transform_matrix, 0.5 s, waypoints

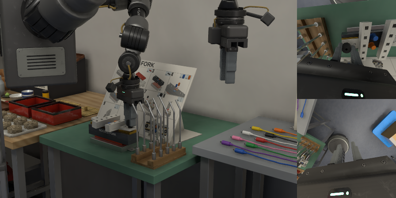R 440 -402 351, -1 0 -100, -17 -99 0, 28. L 357 112 104, 0 0 -100, -21 98 0, 25. Base. Camera -57 -1295 549, 31 92 -24, 95 -32 0
right matrix: 0.985 -0.171 -0.005 0.440 -0.171 -0.985 0.002 -0.402 -0.006 -0.001 -1.000 0.351; gripper: 0.028
left matrix: -0.977 -0.211 -0.003 0.357 -0.211 0.977 0.000 0.112 0.003 0.000 -1.000 0.104; gripper: 0.025
base: 0.000 0.000 0.000

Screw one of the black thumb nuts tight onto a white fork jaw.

right matrix: 0.985 -0.171 -0.005 0.440 -0.171 -0.985 0.002 -0.401 -0.006 -0.001 -1.000 0.351
left matrix: -0.994 0.107 -0.004 0.357 0.107 0.994 0.000 0.111 0.004 0.000 -1.000 0.104; gripper: 0.040
